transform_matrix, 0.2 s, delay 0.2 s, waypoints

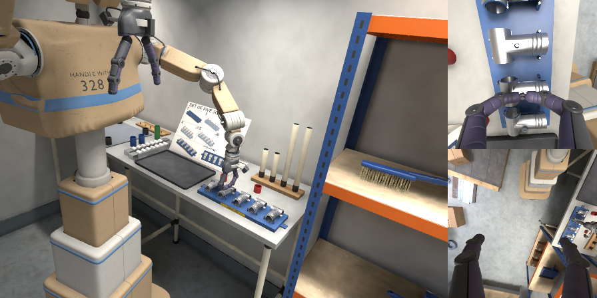R 364 -188 541, 0 0 -100, 0 100 0, 126, tips 0 -74 146, 0 74 147. L 444 292 48, -1 0 -100, -28 -96 0, 6, tips 0 12 129, 0 -11 130. Base. Camera 773 -701 670, -32 86 -39, 92 39 10
right matrix: -1.000 0.000 -0.001 0.364 0.000 1.000 0.000 -0.188 0.001 0.000 -1.000 0.541; gripper: 0.126; thumb: 0.000 -0.074 0.146; index: 0.000 0.074 0.147
left matrix: 0.961 -0.275 -0.008 0.444 -0.275 -0.961 0.002 0.292 -0.008 0.000 -1.000 0.048; gripper: 0.006; thumb: 0.000 0.012 0.129; index: 0.000 -0.011 0.130
base: 0.000 0.000 0.000

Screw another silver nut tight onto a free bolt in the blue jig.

right matrix: -1.000 0.000 0.000 0.364 0.000 1.000 0.000 -0.188 0.000 0.000 -1.000 0.541
left matrix: 0.910 0.414 -0.005 0.444 0.414 -0.910 0.001 0.292 -0.004 -0.003 -1.000 0.049; gripper: 0.015; thumb: 0.000 0.016 0.129; index: 0.000 -0.015 0.130
